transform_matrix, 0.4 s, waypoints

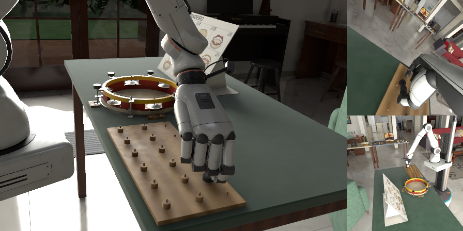R 423 -240 29, 0 0 -100, -35 -94 0, 18, tips 24 39 154, 24 95 156, 9 62 105, -14 57 93, -30 56 85. Base. Camera -70 -664 426, 62 69 -38, 76 -65 6
matrix: 0.938 -0.347 -0.003 0.423 -0.347 -0.938 0.003 -0.240 -0.004 -0.002 -1.000 0.029; gripper: 0.018; thumb: 0.024 0.039 0.154; index: 0.024 0.095 0.156; middle: 0.009 0.062 0.105; ring: -0.014 0.057 0.093; little: -0.030 0.056 0.085
base: 0.000 0.000 0.000

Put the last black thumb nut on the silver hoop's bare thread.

matrix: 0.940 -0.341 -0.003 0.423 -0.341 -0.940 0.003 -0.240 -0.004 -0.001 -1.000 0.009; gripper: 0.019; thumb: 0.024 0.038 0.154; little: -0.029 0.056 0.085
